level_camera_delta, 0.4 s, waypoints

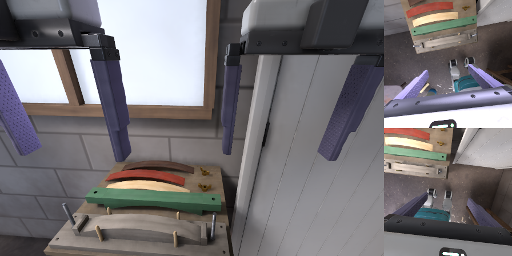R 121 114 188, 0 100 0, 99 0 -10, 128. L -161 108 178, 0 100 0, 99 0 -10, 128. Base. Head 6 25. Camera 508, 0 41 91, 100 0 0

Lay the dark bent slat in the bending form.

R500500502 L500501502 B575498481
